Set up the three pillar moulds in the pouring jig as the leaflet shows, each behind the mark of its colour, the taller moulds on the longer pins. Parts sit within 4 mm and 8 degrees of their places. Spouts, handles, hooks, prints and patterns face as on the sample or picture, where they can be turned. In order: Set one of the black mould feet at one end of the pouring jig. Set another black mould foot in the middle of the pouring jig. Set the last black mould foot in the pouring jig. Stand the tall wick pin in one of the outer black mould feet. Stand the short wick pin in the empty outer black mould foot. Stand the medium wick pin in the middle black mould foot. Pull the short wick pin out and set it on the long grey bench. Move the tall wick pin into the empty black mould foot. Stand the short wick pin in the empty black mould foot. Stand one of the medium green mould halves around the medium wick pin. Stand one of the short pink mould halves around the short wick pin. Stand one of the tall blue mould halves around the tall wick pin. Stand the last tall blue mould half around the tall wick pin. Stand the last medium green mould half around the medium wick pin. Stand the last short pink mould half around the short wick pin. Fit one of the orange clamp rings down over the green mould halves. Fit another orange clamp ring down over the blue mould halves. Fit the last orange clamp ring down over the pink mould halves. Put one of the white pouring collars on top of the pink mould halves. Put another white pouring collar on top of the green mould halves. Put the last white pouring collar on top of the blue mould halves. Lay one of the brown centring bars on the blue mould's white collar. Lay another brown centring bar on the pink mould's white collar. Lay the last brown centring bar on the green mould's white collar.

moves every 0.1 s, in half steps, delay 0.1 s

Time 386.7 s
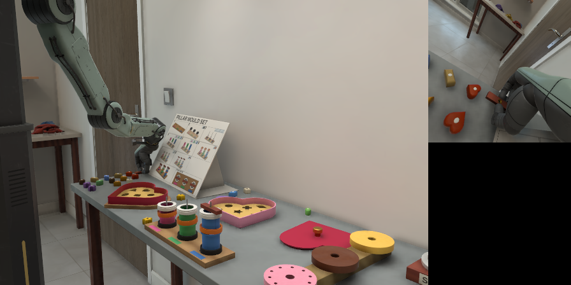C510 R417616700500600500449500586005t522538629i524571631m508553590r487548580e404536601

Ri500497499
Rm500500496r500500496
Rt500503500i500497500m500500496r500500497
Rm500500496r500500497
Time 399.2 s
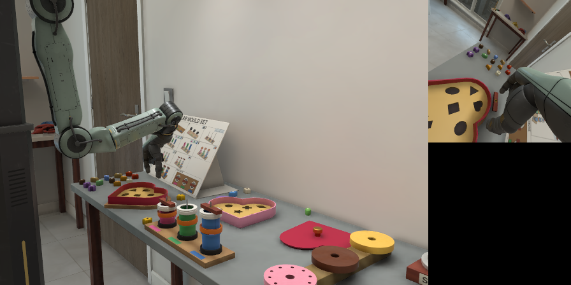C510 R440593623501600499442501581048t520510649i520602650m507552589r487549580e390552555

R488530555502466500500
R492542537502470500500
R496542520502480500500
R499532506502490500500
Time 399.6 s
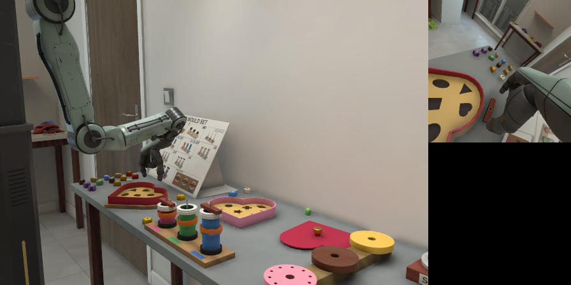C510 R437601634501600499424501565048t520510649i520602650m507552589r487549580e397550564

R500516500
hold
R500500500
hold
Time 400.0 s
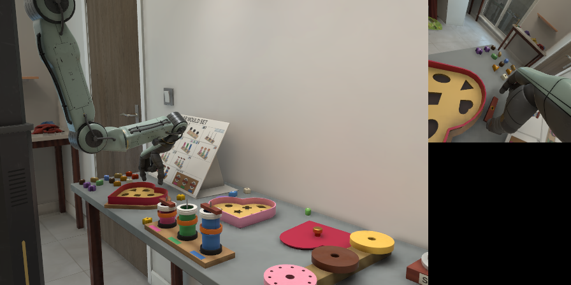C510 R437604635500600500422500563048t520510649i520602650m507552589r487549580e398550565

R502504500
R502516498
R503528496500498502500
R502530498
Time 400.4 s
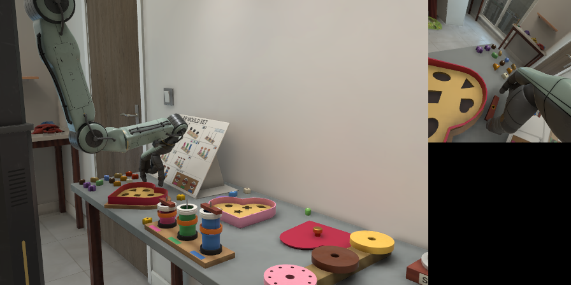C510 R438607634500600500422500563048t520510649i520602650m507552589r487549580e398550565

R502524500
R500512500
R500504500
hold
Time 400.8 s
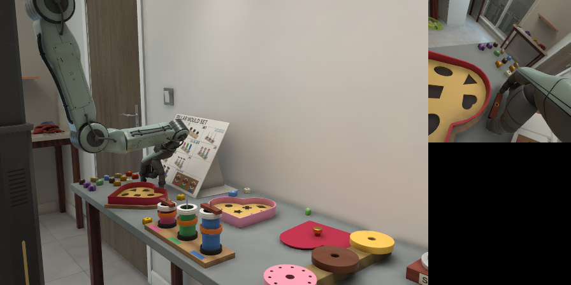C510 R438611634499600500422500562048t520510649i520603650m507552589r487549580e399550565

hold
Rt500504500i500496500
Rt500506500i500495500
hold
Ri500495500
Rt500505500i500495500
Ri500499500
Rt500504500i500496500r500500499
Rt500507500i500493500m501500496r500500496
hold
Ri501492500r500500496
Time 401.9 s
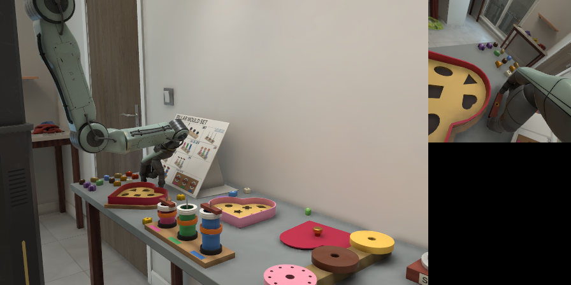C510 R438611634500600500422500562044t520513649i519600650m507552589r487549579e399550565

Rm500500496r500500497
Rm500500496r500500497
Rm500500496r500500497
R500496500m500500496r500501497
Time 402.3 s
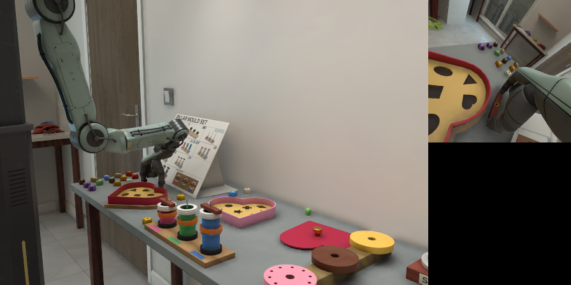C510 R438610634500600500422500562043t520514649i519599650m508552583r487549574e399550565

R500480498
R507464495500506500500t500507500m500501497r500501497
R515460487500516500500
R523462480500526500500
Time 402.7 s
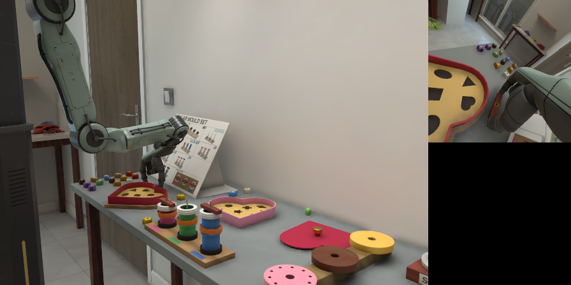C510 R439606634500600500423500564043t520514649i520599650m508553579r487550571e399550565

R530464476500532500500
R532464474500536500500
R532466472500536500500
R534466473500536500500
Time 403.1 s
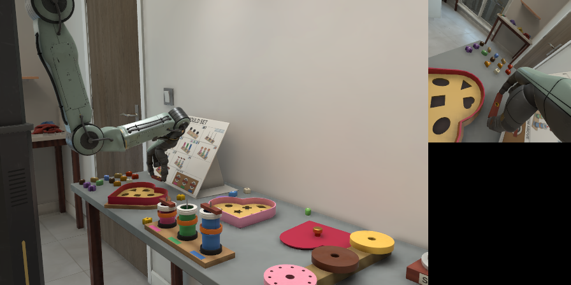C510 R445598629500600500440500580043t519514649i520599650m508553578r487550570e396551560

R534466473500536500500
R533468470498536500500
R531470468498536500500
R530472463500536500500
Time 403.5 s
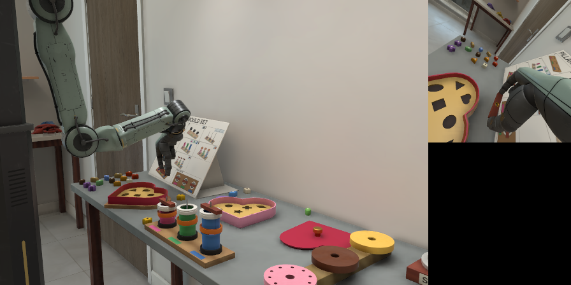C510 R453590622499600500465500594043t519514649i520599650m508553578r487550570e394551557

R527476459500536500500
R524478456498536500500
R522480456498536498500
R520482453500536498500
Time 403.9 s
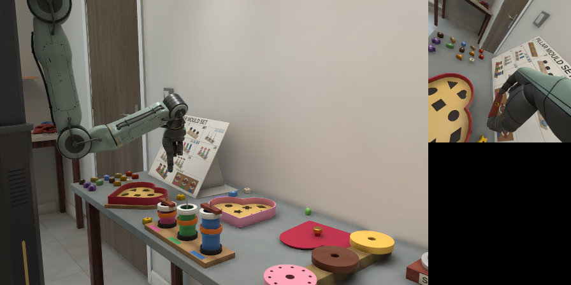C510 R459584614499600500493500600043t519514649i520599650m508553578r487550570e390552554

R519482451500536500500
R517484448498536500500
R517488448498536500500
R515490448498536500500
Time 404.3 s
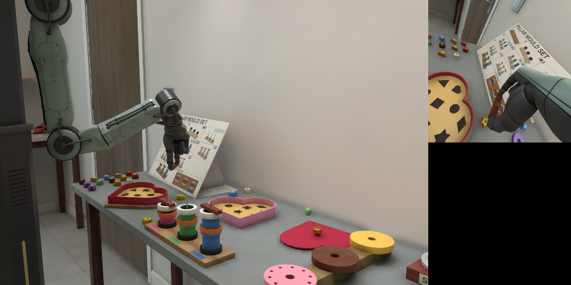C510 R464580603500600501521499598043t519514649i520599650m508553578r487550570e384552551

R515488450498536500500
R511490447498536500500
R511490447500536500500
R511490447498536500500
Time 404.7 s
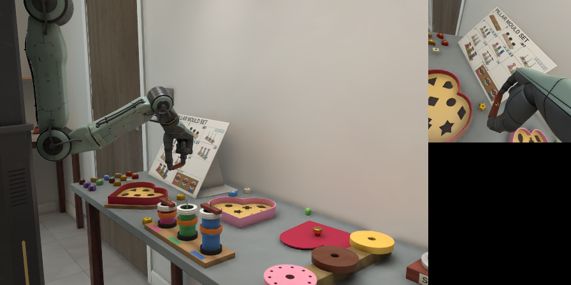C510 R467578591500600501548499588043t519514649i520599650m508553578r487550570e378552550

R511492447498536500500
R511494447498536500500
R509494447498536500500t501507499r500501500
R509494447498536500500
